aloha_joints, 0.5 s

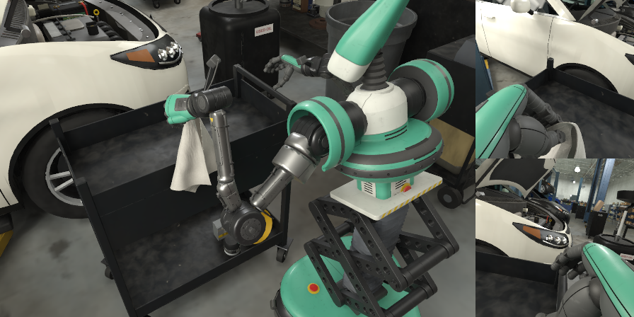R joints 62 13 -49 133 1 -96 74, 499 61 989, 47 48 -74, 88 -16 45, 64, tips 15 7 124, 21 86 126, 4 86 125, -12 87 122, -27 89 109. L joints 1 53 85 132 78 -106 61, 340 474 1071, 56 -36 -74, -62 -78 -9, 0, tips 14 -40 125, 21 -52 126, 4 -53 126, -13 -47 122, -28 -49 109. Torso joints 132. Camera -521 812 1630, 67 -39 -63, -53 -85 -3
[0.025, 0.919, 1.489, 2.311, 1.358, -1.842, 1.063, 0.00, 0.014, -0.040, 0.125, 0.021, -0.052, 0.126, 0.004, -0.053, 0.126, -0.013, -0.047, 0.122, -0.028, -0.049, 0.109, 1.091, 0.221, -0.849, 2.329, 0.020, -1.667, 1.289, 0.67, 0.015, 0.007, 0.124, 0.021, 0.086, 0.126, 0.004, 0.086, 0.125, -0.012, 0.087, 0.122, -0.027, 0.089, 0.109, 0.132]

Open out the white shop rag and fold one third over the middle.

[0.051, 1.428, 1.440, 2.116, 1.455, -1.910, 1.404, 0.00, 0.020, -0.077, 0.106, 0.019, -0.030, 0.116, 0.005, -0.041, 0.120, -0.013, -0.047, 0.122, -0.028, -0.049, 0.109, 1.049, 0.154, -1.049, 2.296, -0.305, -1.587, 1.558, 0.67, 0.015, 0.007, 0.124, 0.021, 0.086, 0.126, 0.004, 0.087, 0.125, -0.012, 0.087, 0.122, -0.027, 0.089, 0.110, 0.131]
